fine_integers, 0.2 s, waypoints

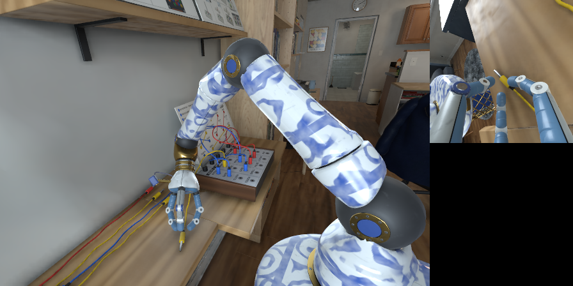R 448 55 37, -38 60 -70, 39 -59 -71, 27, tips 0 -22 147, 18 11 147, -19 11 146. Base. Camera 120 356 459, 53 -76 -39, -83 -56 -4
44810,5504,3706,-22700,-6775,2667,2685,0,-2151,14673,1831,1065,14693,-1883,1055,14627,0,0,0

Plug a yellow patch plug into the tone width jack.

44539,6303,2581,-22546,-7376,2919,2710,0,-2152,14671,1826,1067,14697,-1887,1058,14623,11,2,-1
